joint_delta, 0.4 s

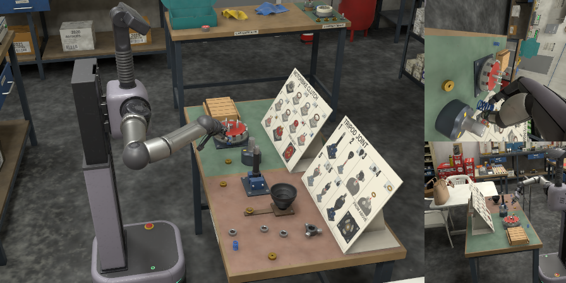R joints 72 98 112 133 -63 -40 -87, 417 -185 124, 70 7 -71, -11 99 -1, 6, tips 12 25 105, 13 50 106, 6 37 56, -8 35 50. Torso joints 665. Base. Camera 97 -1825 1123, 13 85 -52, 99 -17 -2

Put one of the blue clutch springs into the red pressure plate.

R532238498494125454927494t501508498i501493498m500500500r500500500 B500500500
